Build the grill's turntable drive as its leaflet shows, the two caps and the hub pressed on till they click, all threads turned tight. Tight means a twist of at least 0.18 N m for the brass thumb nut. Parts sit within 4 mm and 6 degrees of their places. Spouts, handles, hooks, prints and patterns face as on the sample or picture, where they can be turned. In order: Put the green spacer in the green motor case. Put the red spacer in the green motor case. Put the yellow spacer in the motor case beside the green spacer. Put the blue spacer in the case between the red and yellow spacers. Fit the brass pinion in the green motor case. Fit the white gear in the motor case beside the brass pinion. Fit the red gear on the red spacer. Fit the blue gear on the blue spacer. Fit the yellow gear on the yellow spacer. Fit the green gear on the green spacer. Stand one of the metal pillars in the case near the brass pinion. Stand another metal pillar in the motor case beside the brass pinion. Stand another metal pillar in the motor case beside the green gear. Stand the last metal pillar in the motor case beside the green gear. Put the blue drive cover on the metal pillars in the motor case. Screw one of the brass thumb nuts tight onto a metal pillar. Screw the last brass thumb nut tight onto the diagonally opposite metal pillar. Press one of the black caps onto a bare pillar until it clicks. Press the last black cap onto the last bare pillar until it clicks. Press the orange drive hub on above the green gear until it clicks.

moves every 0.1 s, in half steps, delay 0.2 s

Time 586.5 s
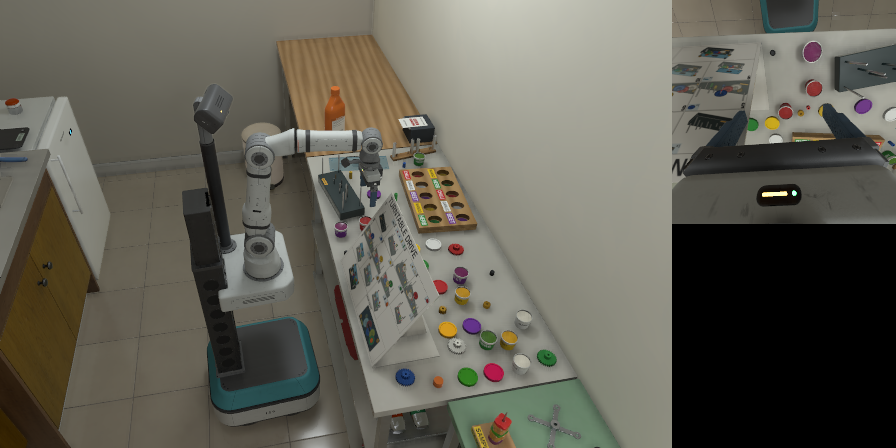C542 R534803620499600500475500597110e441751616

hold
R500496500
R500486500e500486500
R500474500e500472500
R500460500e500458500
R500450500e500456500
R500442500e502454500
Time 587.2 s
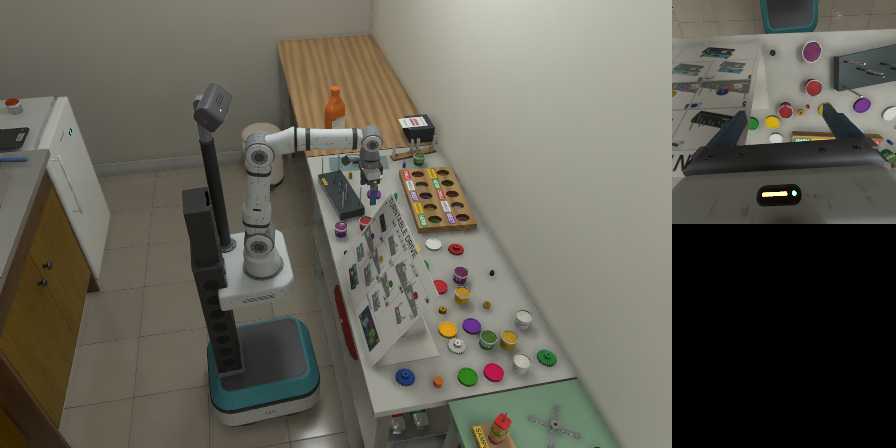C542 R534800620499600500475500597110e441749616

R500448500e500454500
R500450500e500454500
R500454500e500454500
R500454500e500454500
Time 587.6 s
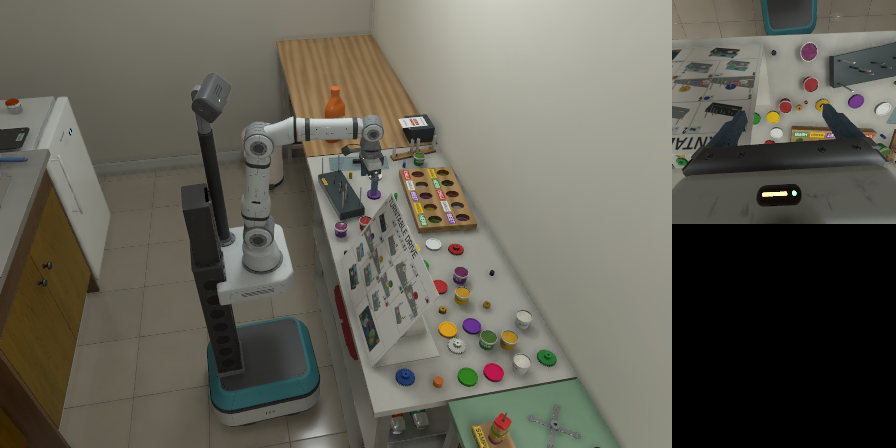C542 R534790620499600500475500597110e442740616

R500456500e500454500
R500456500e500454500
R500456500e500454500
R498456500e498454500
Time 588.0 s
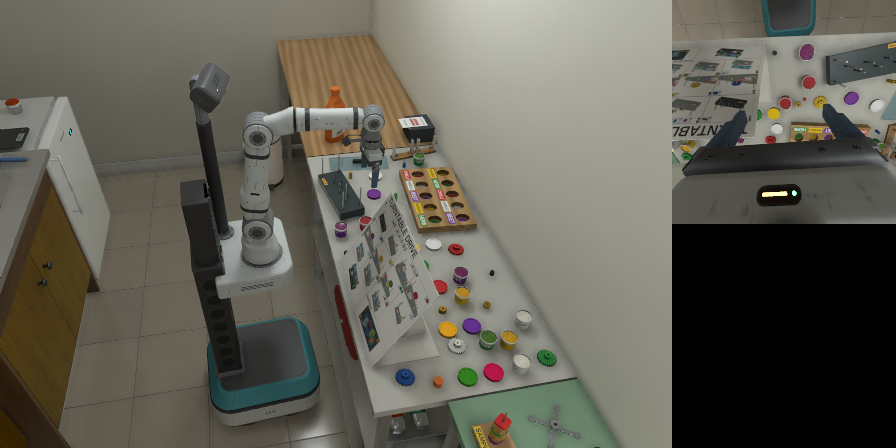C542 R534781620499600500475500597110e442731616

R498454500e500454500
R500454500e500454500
R500456500e500454500
R500464500e500454500
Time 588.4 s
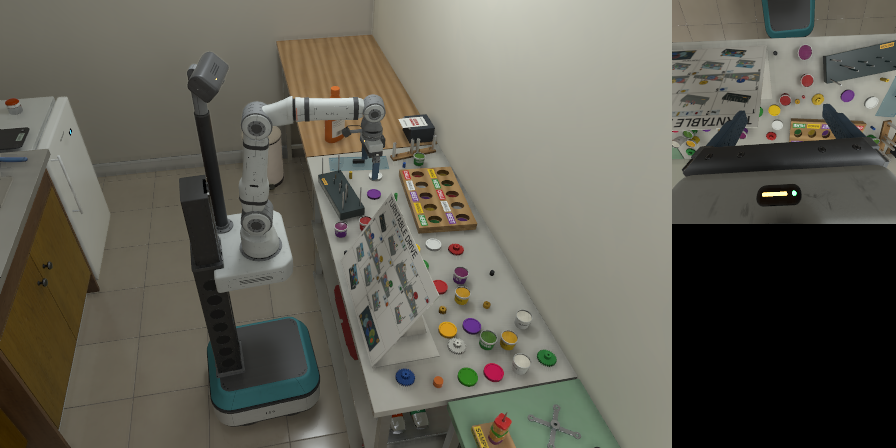C542 R534772620499600500475500597110e441721616

R500474500e498464500
Re500480500
hold
hold
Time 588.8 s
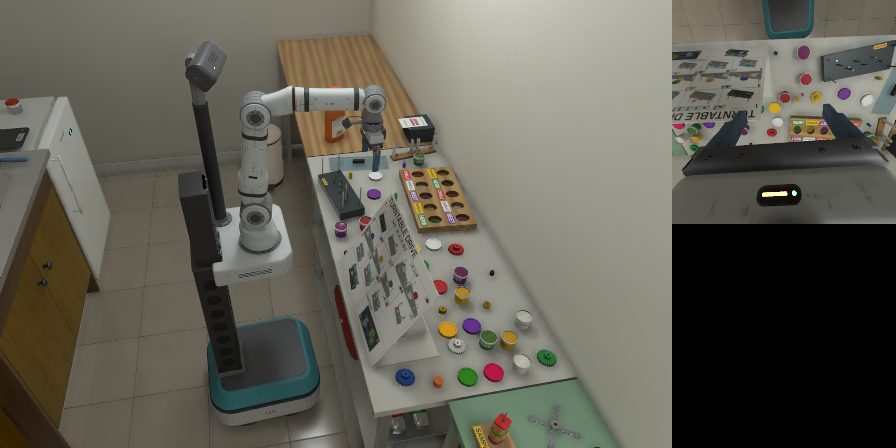C542 R534764621499600500475500597110e441713616

hold
hold
R505508512500500500460
R513522525500500500460
R526544547500500500460
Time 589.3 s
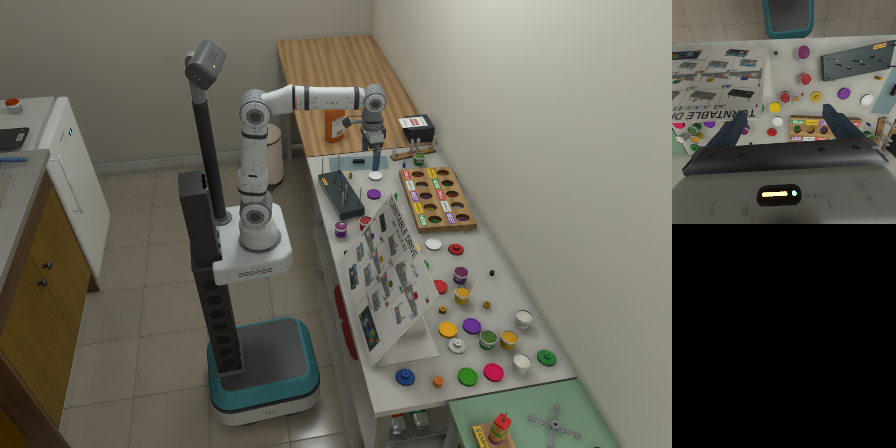C542 R534764621499600500475500597110e441712616

R535562565500500500460
R539574576500500500460
R541576580500500500460
R541576580502500500460
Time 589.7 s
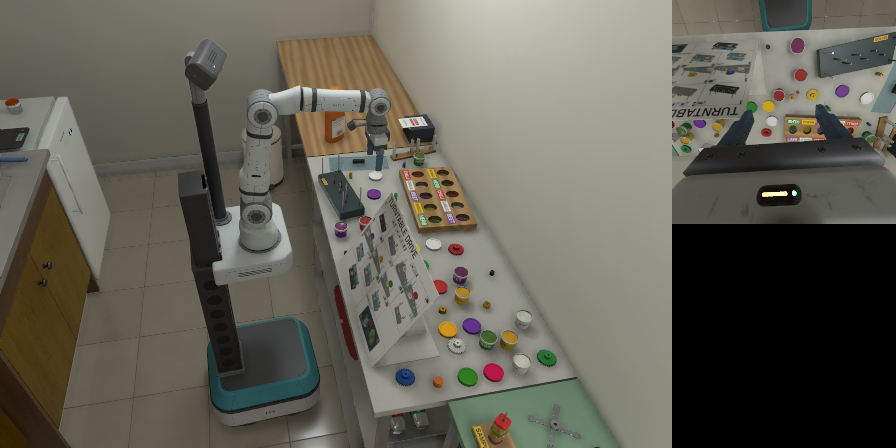C542 R539774631499600499475500597085e446712617

R543576580502500498460
R541576580502500498462
R541578580
R541578578
